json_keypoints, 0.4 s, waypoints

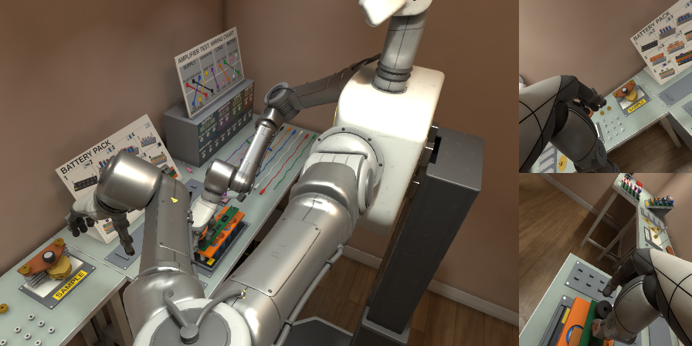R 457 96 102, 1 -2 -100, 13 99 -1, 23, tips 14 24 134, 16 78 136, 7 47 78, -11 43 71. L 465 401 423, 0 0 -100, -100 0 0, 104, tips 9 10 133, 25 -112 135, 7 -113 135, -11 -113 131. Base. Camera -19 739 1013, 33 -71 -62, -89 -46 5
{"right": {"points": [455.9, 97.5, 221.8, 454.6, 74.5, 102.1, 460.1, 116.8, 101.5], "thumb": [14.1, 23.7, 134.2], "index": [16.2, 78.1, 135.6], "middle": [6.8, 47.0, 78.3], "ring": [-10.7, 43.2, 70.5]}, "left": {"points": [464.3, 400.6, 543.4, 402.7, 400.8, 423.3, 526.4, 400.6, 423.5], "thumb": [8.8, 9.9, 133.1], "index": [24.9, -112.5, 134.8], "middle": [6.5, -112.6, 135.3], "ring": [-11.4, -113.3, 131.3]}, "base": [0.0, 0.0, 0.000]}

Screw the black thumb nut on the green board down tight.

{"right": {"points": [461.9, 94.1, 223.7, 470.1, 74.2, 103.8, 454.3, 113.4, 103.7], "thumb": [14.0, 23.8, 134.2], "index": [16.0, 78.0, 135.6], "middle": [6.5, 47.0, 79.9], "ring": [-10.7, 43.1, 71.4]}, "left": {"points": [463.8, 401.3, 543.4, 402.3, 401.4, 423.2, 526.0, 401.2, 423.5]}, "base": [0.0, -0.1, -0.001]}
